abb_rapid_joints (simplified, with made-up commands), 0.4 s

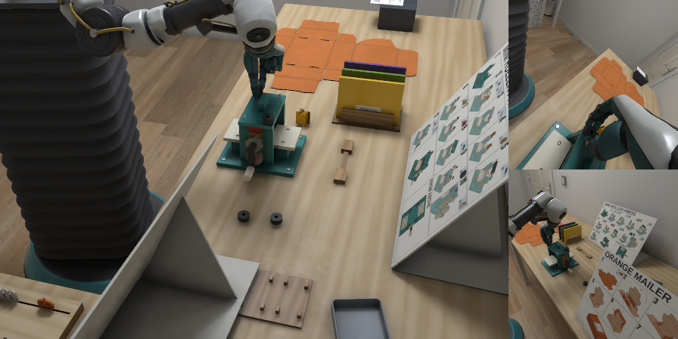R joints 38 22 75 57 -107 -74, 519 -297 135, 0 -1 -100, 16 99 -1, 15, tips 16 32 124, 24 60 125, 6 63 125, -10 42 56, -22 42 51. Torso joints 428. Base. Camera 522 -1348 720, -1 79 -61, 100 0 -1
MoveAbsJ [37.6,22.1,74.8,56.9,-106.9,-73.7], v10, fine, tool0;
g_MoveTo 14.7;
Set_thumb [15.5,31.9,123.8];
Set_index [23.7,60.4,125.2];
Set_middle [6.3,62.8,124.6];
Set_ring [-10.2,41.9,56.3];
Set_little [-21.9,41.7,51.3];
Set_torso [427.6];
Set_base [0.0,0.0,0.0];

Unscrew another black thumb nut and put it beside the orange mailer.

MoveAbsJ [33.7,23.6,81.1,57.5,-101.4,-62.6], v80, fine, tool0;
g_MoveTo 23.7;
Set_thumb [15.5,26.7,124.3];
Set_index [23.9,67.1,125.6];
Set_middle [6.4,68.6,124.9];
Set_ring [-10.2,41.3,57.6];
Set_little [-21.9,40.7,51.8];
